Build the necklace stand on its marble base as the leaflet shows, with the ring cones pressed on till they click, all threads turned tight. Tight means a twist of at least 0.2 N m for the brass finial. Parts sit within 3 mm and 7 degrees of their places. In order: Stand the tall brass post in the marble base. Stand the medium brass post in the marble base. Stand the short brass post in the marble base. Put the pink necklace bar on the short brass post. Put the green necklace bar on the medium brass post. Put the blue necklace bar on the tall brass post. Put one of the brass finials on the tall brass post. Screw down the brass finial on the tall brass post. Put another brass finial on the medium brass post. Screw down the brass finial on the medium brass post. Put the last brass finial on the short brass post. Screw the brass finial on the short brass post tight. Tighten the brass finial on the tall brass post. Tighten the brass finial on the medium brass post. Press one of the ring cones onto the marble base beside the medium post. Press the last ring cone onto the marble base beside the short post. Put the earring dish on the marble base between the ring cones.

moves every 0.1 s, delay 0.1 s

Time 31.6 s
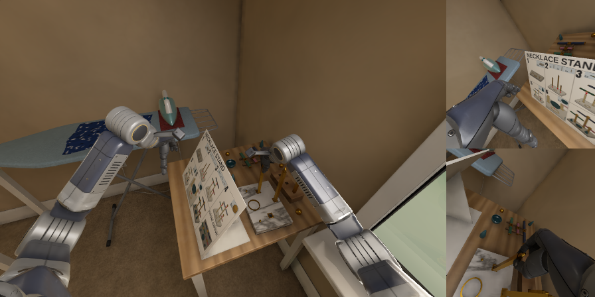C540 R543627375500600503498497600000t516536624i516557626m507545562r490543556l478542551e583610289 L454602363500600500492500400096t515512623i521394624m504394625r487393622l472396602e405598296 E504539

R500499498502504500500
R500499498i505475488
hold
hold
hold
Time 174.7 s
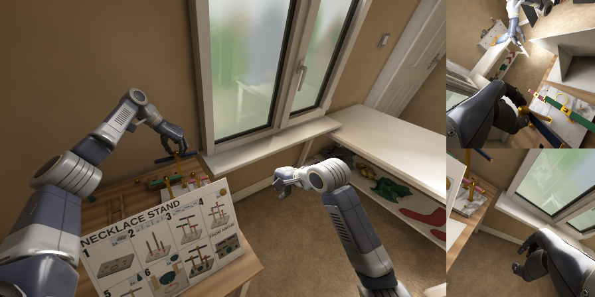C540 R551625345500600500477500597011t515529624i515565625m506543574r490540566l478539560e589621268 L454611383499600500400499508019t515473624i524439626m506438625r490460565l479461558e417570314 E504539

Li499506498m499507497r500500497l501499498
Ll501499498
Lr500500497l500499498
hold
L500499498t501488497r500499497l500500498
L499499497
L498499495r500499498l500499498
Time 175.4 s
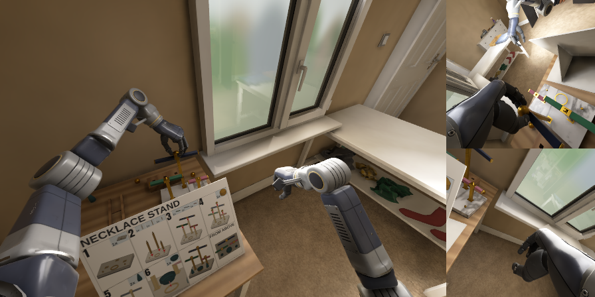C540 R551625345500600500477500597011t515529624i515565625m506543574r490540566l478539560e589621268 L454611383499600500400499508018t515472624i524440625m506438625r490459559l479459553e417570314 E504539

L498499494
L498499493
L498499493r499499499
L498499494
hold
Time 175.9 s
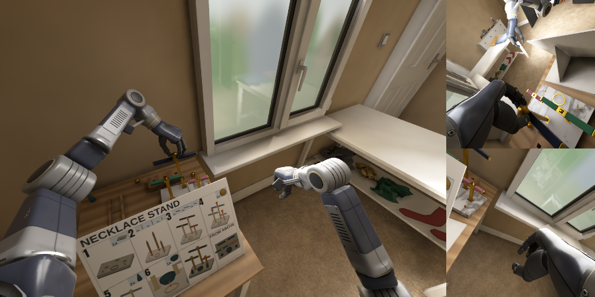C540 R551625345500600500477500597011t515529624i515565625m506543574r490540566l478539560e589621268 L453611380499600500400499508018t516472624i524440625m506439625r490458557l478458551e413572312 E504539

hold
Lt501486497i499506498m500508497r500499500
hold
L500499498500498500500
L500499498500490500500t500487496i499507498
L501499498500483500500t500489497i499505498m500506497e484505490
